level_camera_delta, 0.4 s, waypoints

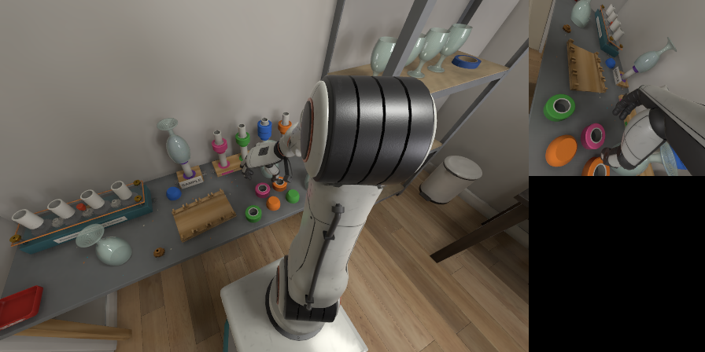R -11 649 545, 6 98 21, -97 0 25, 79, tips 22 16 177, 34 117 178, 9 117 178, -14 57 94, -30 55 84. Base. Camera 763, 0 76 65, 100 0 0

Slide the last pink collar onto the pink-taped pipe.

R504570496498502500499t500502500i500499500m500499500r500500500l500500500
